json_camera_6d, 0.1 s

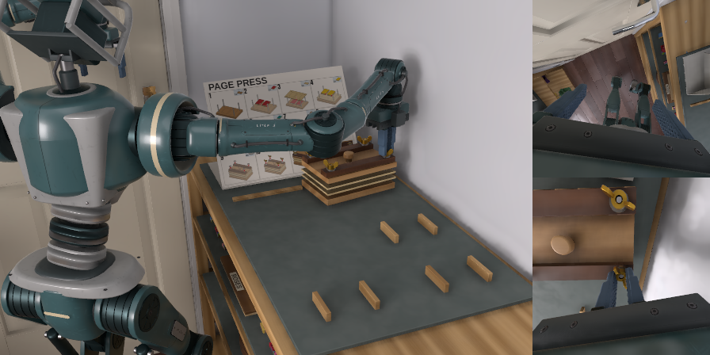R 315 -74 1496, 4 90 43, 80 -29 53, 16. L -456 -295 1594, 4 90 43, 96 8 -27, 110. Base. Camera 708, -4 -90 -43
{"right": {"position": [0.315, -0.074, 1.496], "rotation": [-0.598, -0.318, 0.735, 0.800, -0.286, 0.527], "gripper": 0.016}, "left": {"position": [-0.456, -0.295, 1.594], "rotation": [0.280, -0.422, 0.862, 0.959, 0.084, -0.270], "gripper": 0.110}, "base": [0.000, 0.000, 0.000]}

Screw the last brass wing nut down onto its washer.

{"right": {"position": [0.315, -0.074, 1.496], "rotation": [-0.519, -0.344, 0.782, 0.854, -0.254, 0.455], "gripper": 0.000}, "left": {"position": [-0.456, -0.295, 1.594], "rotation": [0.280, -0.422, 0.862, 0.959, 0.084, -0.270], "gripper": 0.110}, "base": [0.000, 0.000, 0.000]}
